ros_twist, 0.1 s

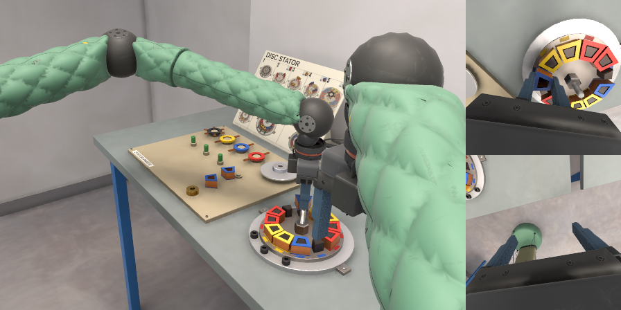R 586 -430 1124, 0 0 -100, 0 -100 0, 110. L 867 -73 914, 0 0 -100, -71 -71 0, 31. Camera 245 -657 1437, 52 73 -44, 82 -57 2

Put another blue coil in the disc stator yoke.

right_twist: {linear: {x: 0.000, y: 0.000, z: 0.000}, angular: {x: 0.00, y: 0.00, z: 0.00}}
right_gripper: {position: 0.110}
left_twist: {linear: {x: -0.001, y: -0.001, z: -0.022}, angular: {x: 0.00, y: 0.00, z: 0.00}}
left_gripper: {position: 0.000}
